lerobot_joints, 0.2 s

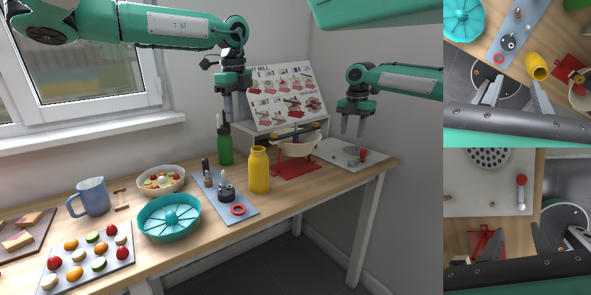R joints 4 31 -14 104 32 -99 91, 464 -338 147, -1 1 -100, -95 -31 1, 46. L joints 71 38 -96 120 -113 82 -63, 438 117 287, 1 -1 -100, 53 -85 1, 46. Torso joints 899. Base. Camera -125 306 440, 90 -22 -39, -27 -96 -8
{"right_j1.pos": 3.8, "right_j2.pos": 30.9, "right_j3.pos": -13.9, "right_j4.pos": 104.3, "right_j5.pos": 31.9, "right_j6.pos": -99.2, "right_j7.pos": 91.0, "right_grip.pos": 42, "left_j1.pos": 70.7, "left_j2.pos": 38.0, "left_j3.pos": -95.6, "left_j4.pos": 120.3, "left_j5.pos": -112.8, "left_j6.pos": 82.4, "left_j7.pos": -63.3, "left_grip.pos": 42, "t1.pos": 899.4, "forward.pos": 0.0, "left.pos": 0.0, "turn_left.pos": 0.0}

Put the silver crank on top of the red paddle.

{"right_j1.pos": 1.1, "right_j2.pos": 29.2, "right_j3.pos": -12.8, "right_j4.pos": 100.1, "right_j5.pos": 29.3, "right_j6.pos": -94.1, "right_j7.pos": 93.3, "right_grip.pos": 42, "left_j1.pos": 70.8, "left_j2.pos": 38.4, "left_j3.pos": -95.6, "left_j4.pos": 120.5, "left_j5.pos": -112.5, "left_j6.pos": 82.6, "left_j7.pos": -63.4, "left_grip.pos": 42, "t1.pos": 899.4, "forward.pos": -0.1, "left.pos": 0.1, "turn_left.pos": 0.0}
